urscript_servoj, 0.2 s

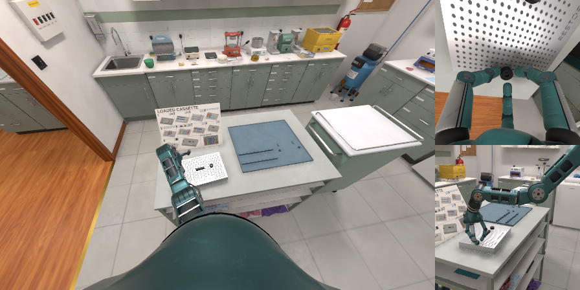R joints -32 34 60 -14 -69 -150, 513 255 63, -20 -1 -98, -98 -6 20, 30, tips 0 -24 152, 20 12 152, -20 12 152. Torso joints 810. Base. Camera 106 2 840, 63 2 -78, 3 -100 0
servoj([-0.5543, 0.5907, 1.0453, -0.2440, -1.2016, -2.6115])
rq_move(203)
set_thumb([0.000, -0.024, 0.152])
set_index([0.020, 0.012, 0.152])
set_middle([-0.020, 0.012, 0.152])
set_torso([0.810])
set_base([0.000, 0.000, 0.0000])

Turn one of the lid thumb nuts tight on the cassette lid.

servoj([-0.5402, 0.5741, 1.0699, -0.1085, -1.1505, -2.9135])
set_thumb([0.000, -0.023, 0.152])
set_middle([-0.020, 0.012, 0.153])
set_base([0.000, 0.000, -0.0003])
